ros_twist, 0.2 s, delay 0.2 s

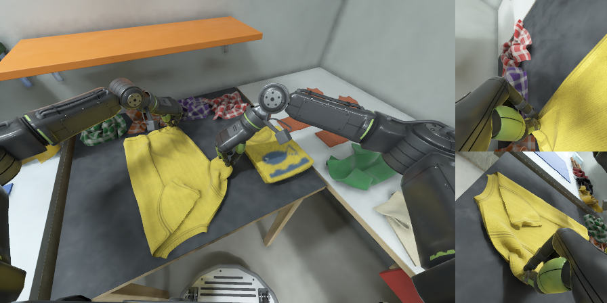R 421 2 54, -1 3 -100, -27 96 3, 0, tips 13 40 125, 17 51 126, 6 45 63, -10 43 56, -22 42 51. L 618 218 35, 27 18 -94, -59 81 -1, 0, tips 14 -40 125, 17 -52 126, 6 -45 63, -10 -43 56, -22 -42 51. Base. Camera 101 2 472, 66 1 -75, 2 -100 0

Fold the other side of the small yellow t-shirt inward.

right_twist: {linear: {x: 0.003, y: -0.023, z: 0.027}, angular: {x: 0.00, y: 0.00, z: 0.00}}
right_gripper: {position: 0.000}
right_thumb: {thumb_x: 0.000, thumb_y: 0.000, thumb_z: 0.000}
right_index: {index_x: 0.000, index_y: 0.000, index_z: 0.000}
right_middle: {middle_x: 0.000, middle_y: 0.000, middle_z: 0.000}
right_ring: {ring_x: 0.000, ring_y: 0.000, ring_z: 0.000}
right_little: {little_x: 0.000, little_y: 0.000, little_z: 0.000}
left_twist: {linear: {x: -0.004, y: 0.007, z: 0.008}, angular: {x: 0.03, y: -0.03, z: 0.00}}
left_gripper: {position: 0.000}
left_thumb: {thumb_x: 0.000, thumb_y: 0.000, thumb_z: 0.000}
left_index: {index_x: 0.000, index_y: 0.000, index_z: 0.000}
left_middle: {middle_x: 0.000, middle_y: 0.000, middle_z: 0.000}
left_ring: {ring_x: 0.000, ring_y: 0.000, ring_z: 0.000}
left_little: {little_x: 0.000, little_y: 0.000, little_z: 0.000}
cmd_vel: {linear: {x: 0.000, y: 0.000}, angular: {z: 0.00}}
